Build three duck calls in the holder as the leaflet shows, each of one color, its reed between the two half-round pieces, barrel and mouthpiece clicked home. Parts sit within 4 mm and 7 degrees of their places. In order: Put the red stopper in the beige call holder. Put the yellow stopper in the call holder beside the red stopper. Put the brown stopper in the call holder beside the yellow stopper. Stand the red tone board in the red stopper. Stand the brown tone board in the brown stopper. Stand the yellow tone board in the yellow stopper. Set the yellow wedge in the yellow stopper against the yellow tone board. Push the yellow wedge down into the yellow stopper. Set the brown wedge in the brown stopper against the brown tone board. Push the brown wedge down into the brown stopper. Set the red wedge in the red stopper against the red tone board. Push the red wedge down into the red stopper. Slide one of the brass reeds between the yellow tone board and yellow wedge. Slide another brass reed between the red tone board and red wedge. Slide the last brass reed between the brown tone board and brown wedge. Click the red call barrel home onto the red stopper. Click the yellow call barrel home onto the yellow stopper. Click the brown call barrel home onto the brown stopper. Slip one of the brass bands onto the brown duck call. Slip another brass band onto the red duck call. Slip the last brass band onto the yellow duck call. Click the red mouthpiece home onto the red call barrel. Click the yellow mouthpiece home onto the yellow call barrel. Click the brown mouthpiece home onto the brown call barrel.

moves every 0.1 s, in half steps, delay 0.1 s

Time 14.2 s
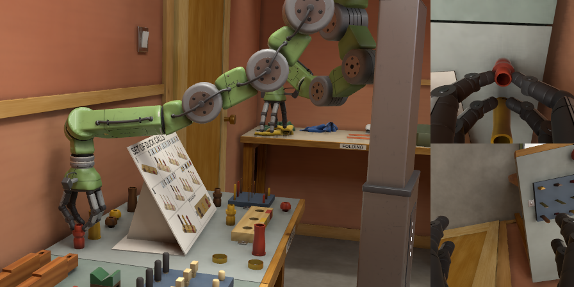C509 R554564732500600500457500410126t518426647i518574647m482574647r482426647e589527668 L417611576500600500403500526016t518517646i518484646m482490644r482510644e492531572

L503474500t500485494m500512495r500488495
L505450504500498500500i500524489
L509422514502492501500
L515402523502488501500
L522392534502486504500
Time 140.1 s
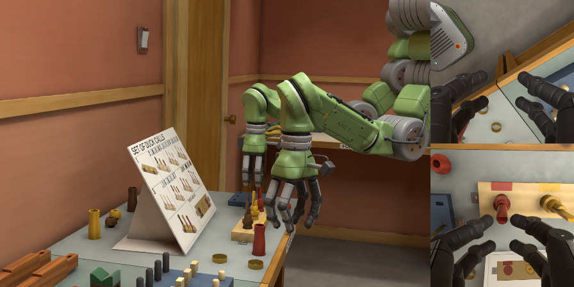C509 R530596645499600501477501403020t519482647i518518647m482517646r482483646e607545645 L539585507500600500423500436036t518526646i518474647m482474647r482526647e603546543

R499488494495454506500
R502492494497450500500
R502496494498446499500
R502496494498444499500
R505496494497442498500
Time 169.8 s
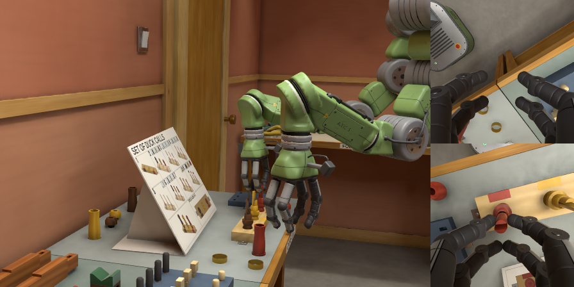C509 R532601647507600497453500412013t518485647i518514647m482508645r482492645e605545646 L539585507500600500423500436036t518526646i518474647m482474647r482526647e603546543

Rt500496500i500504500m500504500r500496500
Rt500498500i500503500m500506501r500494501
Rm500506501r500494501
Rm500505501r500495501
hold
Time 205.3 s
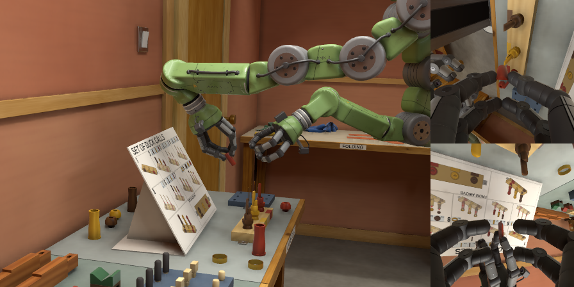C509 R529569615422560480525500403024t519480631i518520631m482520631r482480631e650553648 L508567615557580519418551527011t518513646i518486646m482493644r482507644e545507576

R544518592510500470500 L523508567480472510500
R542524595510500465500 L541518545478466513500
R536524596511500461500 L563528519475458517500
R531516597511500458500 L578528502474450518500e599580483
R524504599512500457500 L584530497473444520500e604564477
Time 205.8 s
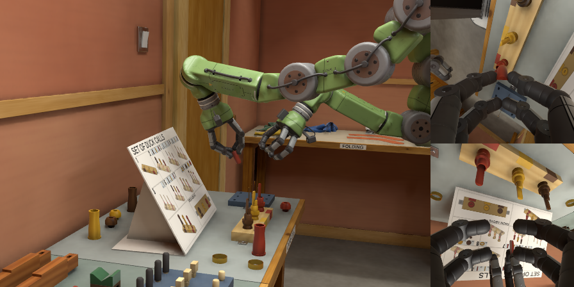C509 R539574636438577484526500403024t519480631i518520631m482520631r482480631e649551644 L513570629545588517411545500011t518513646i518486646m482493644r482507644e556520581

R521492604513502455500 L583532499473442520500e600558479
R528492604513502455500 L575534513474442518500
R534494602513500455500 L564534532478442516500
R546506596512500457500 L544534555480438517500
R557516588511502461500 L529536573483438520500
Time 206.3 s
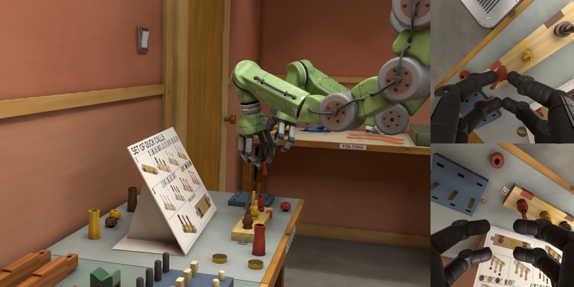C509 R548574665475597493526500403024t519480631i518520631m482520631r482480631e631544647 L534579632517598511421520442011t518513646i518486646m482493644r482507644e580536577

R565526580511502468500 L514540579486440522500
R567532571508500476500 L505548575489444522500
R555532553505500486500 L499548552494458515500
R540528534 L500542524499474512500
R519518514 L499526504501486506500
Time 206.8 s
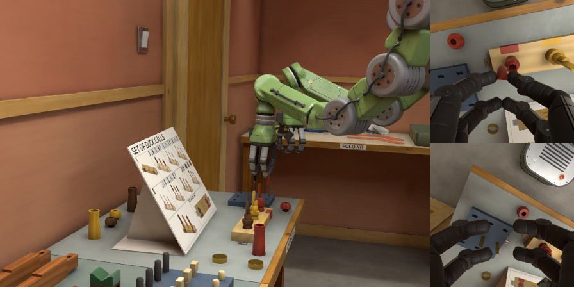C509 R564581685499600499525499403024t519480631i518520631m482520631r482480631e629540650 L537591650497600502457500410011t518513646i518486646m482493644r482507644e585539588

R506506502
R502498497501500498500
R501498498 L501500496
hold
hold
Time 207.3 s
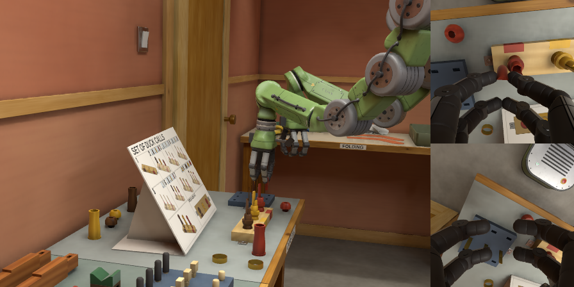C509 R566584687500600500525500403024t519480631i518520631m482520631r482480631e631540650 L536594651494600502463499407011t518513646i518486646m482493644r482507644e585540588

hold
hold
L498500496
hold
hold
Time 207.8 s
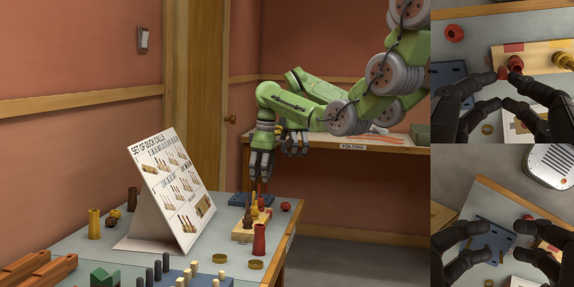C509 R566584688500600500525500403024t519480631i518520631m482520631r482480631e630540650 L536594651494600502463499407011t518513646i518486646m482493644r482507644e585540588

L502498497
hold
R502498497 L500500493
L493502482502500501500
L489504475503500502500
L487508473
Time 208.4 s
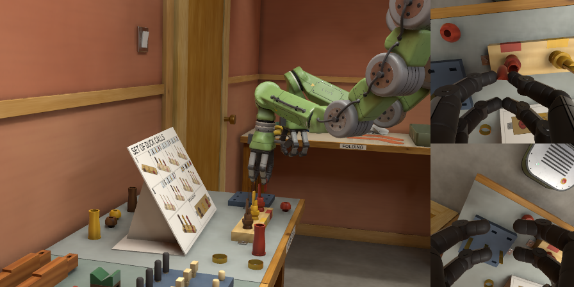C509 R566584688500600500525500403024t519480631i518520631m482520631r482480631e631540650 L535595649494600502463500407011t518513646i518486646m482493644r482507644e585540587

L488510479500500500500
L488512489498500499500
L492510497500500497500
hold
L501500498500500500500
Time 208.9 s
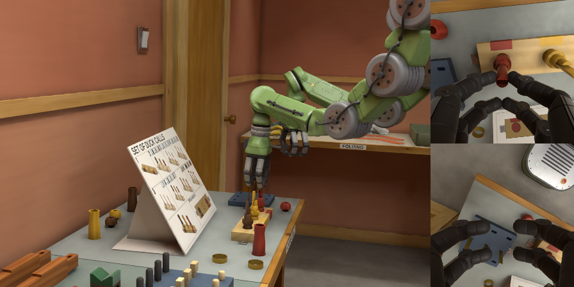C509 R566584688500600500525500403024t519480631i518520631m482520631r482480631e631540650 L532598646495600502463500407011t518513646i518486646m482493644r482507644e584541585

hold
hold
hold
hold
L501500498
L501504498497500500500
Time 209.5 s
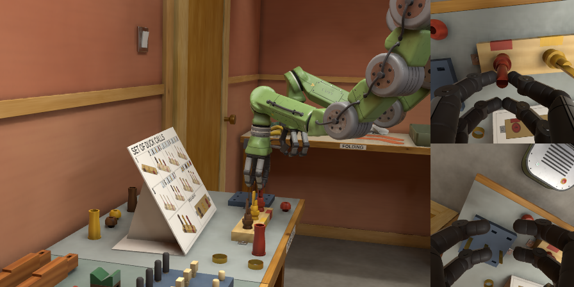C509 R566584688500600500525500403024t519480631i518520631m482520631r482480631e631540650 L532598646495600502463500407011t518513646i518486646m482493644r482507644e584541585

L501504498
L500504497
L500506497
L501506498501500498500
L501504498499500494500
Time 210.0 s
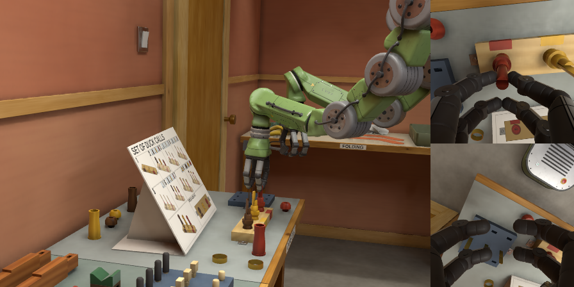C509 R566584688500600500525500403024t519480631i518520631m482520631r482480631e631540650 L532600646495600501463499407010t518513646i518486646m482493644r482507644e584541586

L498504499497500490500
hold
L500502497
hold
hold
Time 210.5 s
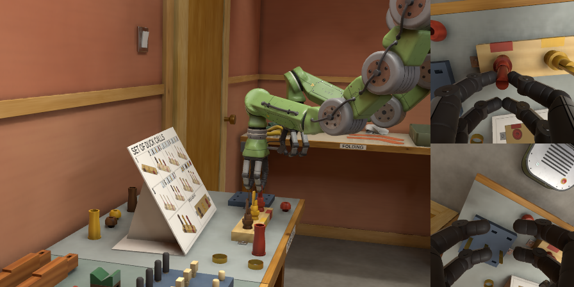C509 R566584688500600500525500403024t519480631i518520631m482520631r482480631e631540650 L531600646500600500463499407010t519513646i518486646m482493644r482507644e582539587

Lt500498500i500504499m500501500r500499500
Lt500501500i500501500m500501500r500499500
Li500499500m500499500r500501500
Lt500501500i500498500m500498500r500502500
L500500497500500500500t500502500i500498500m500497500r500503500
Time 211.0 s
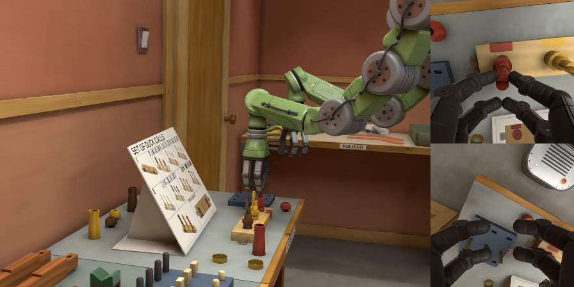C509 R566584688500600500525500403024t519480631i518520631m482520631r482480631e631540650 L532600646499600500463499407013t519514646i518485647m482492644r482508644e582539587

Li500498500m500497500r500503500
hold
Lt500501500m500497501r500504501
Lt500501500m500495502r500505502
Lt500501500m500495502r500505502
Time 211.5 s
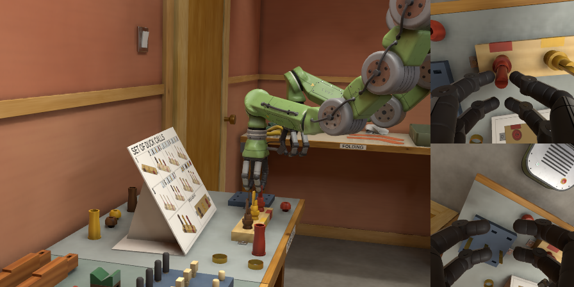C509 R566584688500600500525500403024t519480631i518520631m482520631r482480631e631540650 L531601646500600499463499407017t519516646i518483647m482489644r482512645e582539587

L501490498t500501500m500495501r500504501
L501478498502504501500m500497501
L502472501502514504500r500502500
L499472504504526508500
L498478506504536508500m500499500
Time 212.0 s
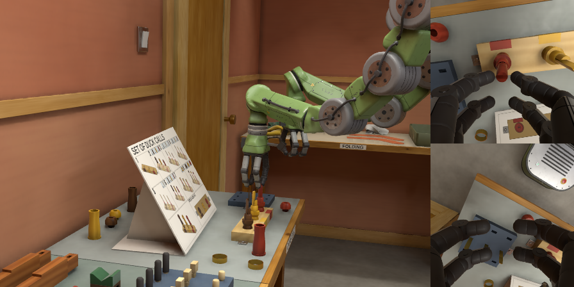C509 R566584688500600500525500403024t519480631i518520631m482520631r482480631e631540650 L531597647498600501457500410018t519517646i518483647m482483646r482517646e582539587

L499486504505542504500
L504492505503546500500
L505494504500554497500
L508496503501560496500
L508496503501562496500
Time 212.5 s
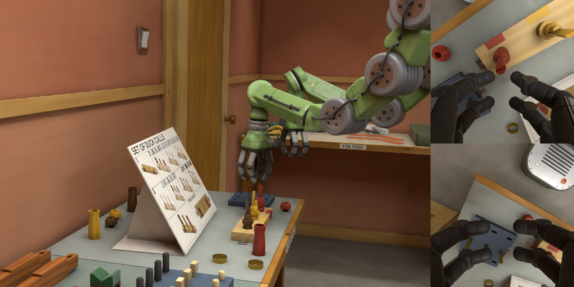C509 R566584688500600500525500403024t519480631i518520631m482520631r482480631e631540650 L531594649498600504423501436018t519517646i518483647m482482646r482517646e582539587

L509496501502562497500
L510496503502562497500
L510500500501562496500
L507498500502562497500
L506500499504562495500
